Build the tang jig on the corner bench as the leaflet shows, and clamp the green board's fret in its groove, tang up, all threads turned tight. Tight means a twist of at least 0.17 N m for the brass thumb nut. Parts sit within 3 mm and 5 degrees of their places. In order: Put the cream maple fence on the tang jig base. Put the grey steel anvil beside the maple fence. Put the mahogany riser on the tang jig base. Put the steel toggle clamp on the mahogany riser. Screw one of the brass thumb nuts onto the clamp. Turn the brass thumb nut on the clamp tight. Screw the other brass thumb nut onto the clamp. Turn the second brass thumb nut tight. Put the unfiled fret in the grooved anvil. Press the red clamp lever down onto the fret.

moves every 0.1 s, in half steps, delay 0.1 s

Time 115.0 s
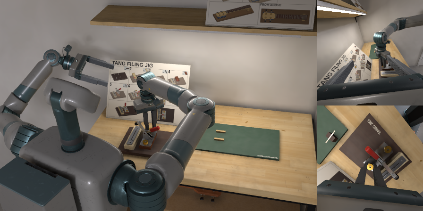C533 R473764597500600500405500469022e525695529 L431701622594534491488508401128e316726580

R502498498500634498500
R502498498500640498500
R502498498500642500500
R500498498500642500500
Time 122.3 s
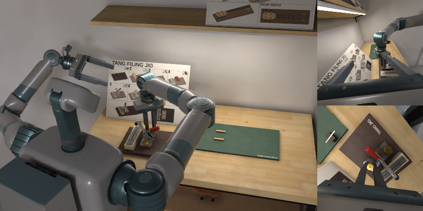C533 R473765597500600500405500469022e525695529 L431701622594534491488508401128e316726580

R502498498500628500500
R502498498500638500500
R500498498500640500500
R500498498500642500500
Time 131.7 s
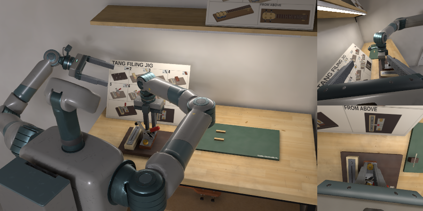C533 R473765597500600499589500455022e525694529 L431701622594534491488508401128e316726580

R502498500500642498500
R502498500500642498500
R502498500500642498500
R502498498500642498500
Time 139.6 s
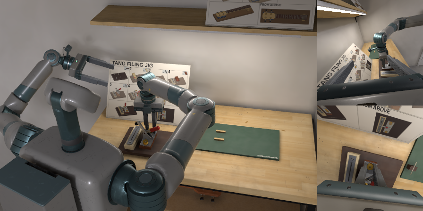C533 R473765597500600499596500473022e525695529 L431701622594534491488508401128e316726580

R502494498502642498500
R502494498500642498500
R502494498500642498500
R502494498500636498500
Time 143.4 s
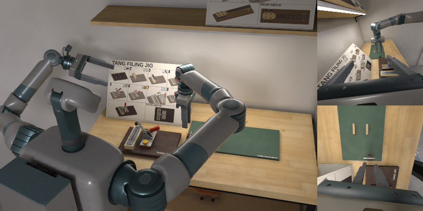C533 R515754591500600500461500408032e549688512 L431701622594534491488508401128e316726580

hold
hold
hold
hold
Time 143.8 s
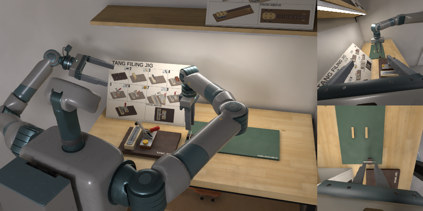C533 R518756591499600500460500408032e550689511 L431701622594534491488508401128e316726580

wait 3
R500498496500498500538
R500500498500494500500
R500502498500488500500
R502506498500484500500
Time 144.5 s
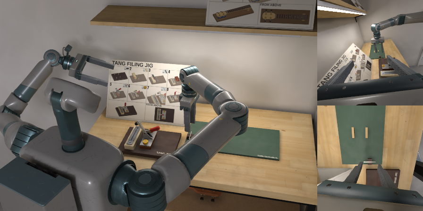C533 R518756591500600500461500408070e550689511 L431701622594534491488508401128e316726580

R502526498502480500500
R502546498502480500500
R502558496
R500556496500492500500
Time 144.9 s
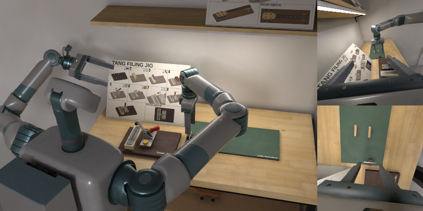C533 R519759591500600500470500405070e550691511 L431701622594534491488508401128e316726580

R500542498
R500530498
hold
hold
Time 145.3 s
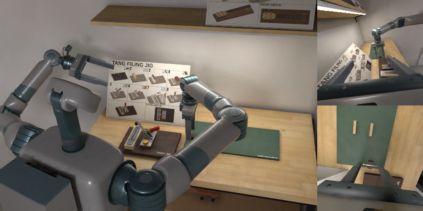C533 R519768591500600500473500404070e550696511 L431701622594534491488508401128e316726580

hold
hold
R500498496500500500482
hold
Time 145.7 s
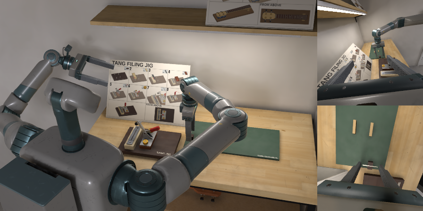C533 R519769591500600500473500404070e550696511 L431701622594534491488508401128e316726580

hold
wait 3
R498478498
R490456498
R462432498502498500500
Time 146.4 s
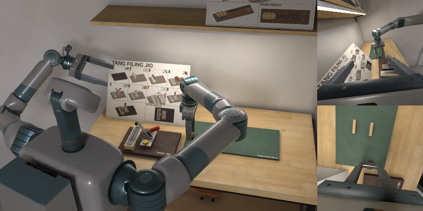C533 R519768591500600500473500404057e550696511 L431701622594534491488508401128e316726580

R432418499500496500500
R406410500500494500500
R394406501500494500500
R388408501500494500500
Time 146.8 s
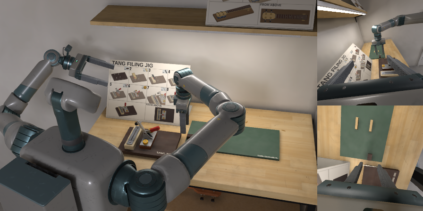C533 R510756591500600500475500403057e547690514 L431701622594534491488508401128e316726580

R384410501
R378418500500496500500
R374428500
R368440500
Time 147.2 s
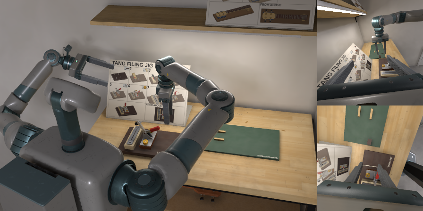C533 R492742592500600500477500403057e538681520 L431701622594534491488508401128e316726580

R362454502
R358470499500504500500
R358488499500506500500
R366516500500508502500
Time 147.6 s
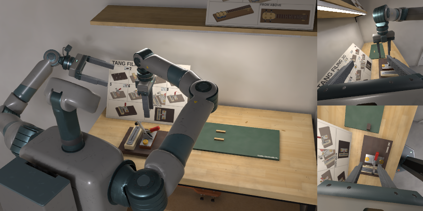C533 R470734592500600500478500403057e524676527 L431701622594534491488508401128e316726580

R380542496500506502500
R422570492500506502500
R466586490
R502592490
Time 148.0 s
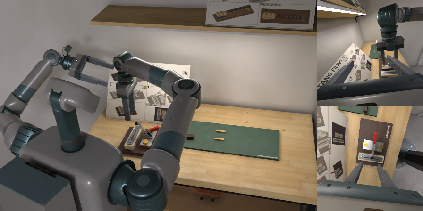C533 R450739593500600500474500403057e511678533 L431701622594534491488508401128e316726580

R521586489
R523572489
R520558491
R512542493
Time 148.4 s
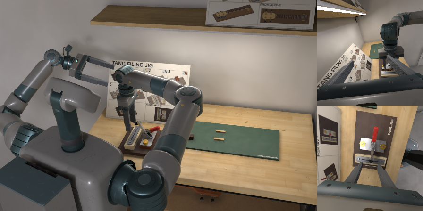C533 R452754591500600500473500404057e514686533 L432701622594534491488508401128e316726580

R510526494
R506514496
hold
R502500496
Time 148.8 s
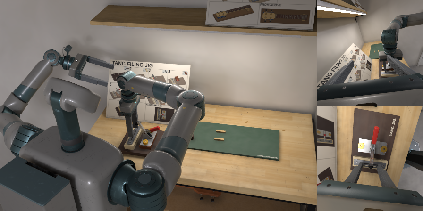C533 R453759591500600500473500404057e516689533 L431701622594534491488508401128e316726580

hold
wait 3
R500506496
R500512498
R500516498
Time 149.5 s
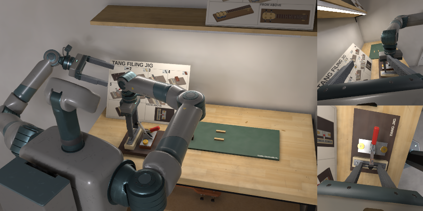C533 R453760591500600500473500404057e516689533 L431701622594534491488508401128e316726580

R500514498
R500512496
R500510496
R500506496502500500500
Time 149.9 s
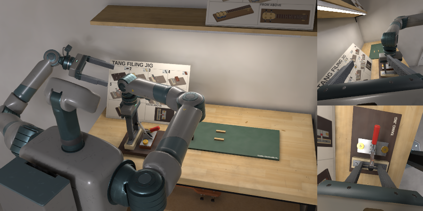C533 R453763591500600500473500404057e516691533 L431701622594534491488508401128e316726580

hold
hold
hold
hold
R500500498500500500511
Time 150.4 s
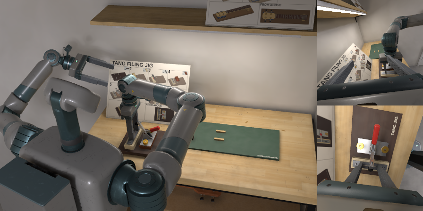C533 R453763591500600500473500404057e516691533 L431701622594534491488508401128e316726580

hold
hold
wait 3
R502480496
R508462494502500502500
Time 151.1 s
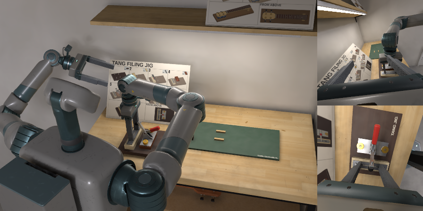C533 R453763591500600500473500404068e516691533 L431701622594534491488508401128e316726580

R531450489504500510500
R555452483507500520500
R579464476509500530500
R589478472510500535500
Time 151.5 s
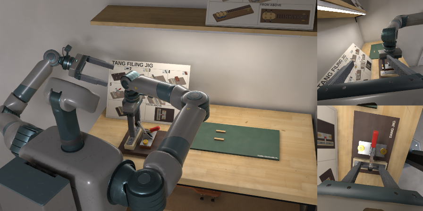C533 R457757590496600502473500404068e522689530 L431701622594534491488508401128e316726580

R591488472508500534500
R583492474508500532500
R567492477507500526500
R553496480505500520500
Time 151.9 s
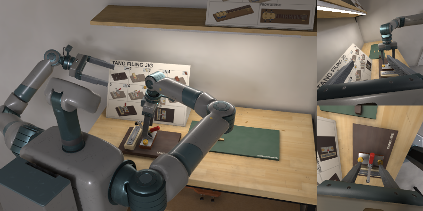C533 R471755586477597507473501404068e543694518 L432701622594534491488508401128e316726580

R537496486503500514500
R524498491502500510500
hold
R506498496
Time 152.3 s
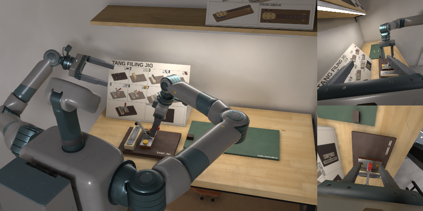C533 R478754584468594509473500404068e551698510 L431701622594534491488508401128e316726580

hold
R502498496
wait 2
R500498496502500500460
R500498498502500500460
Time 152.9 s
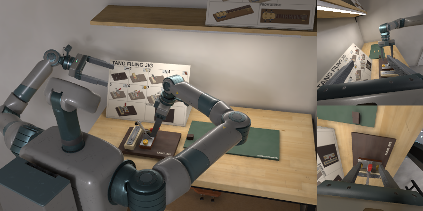C533 R479754584467594509473500404068e552699510 L431701622594534491488508401128e316726580

R500498498500500500460
R502498498500500500474
hold
R500498496
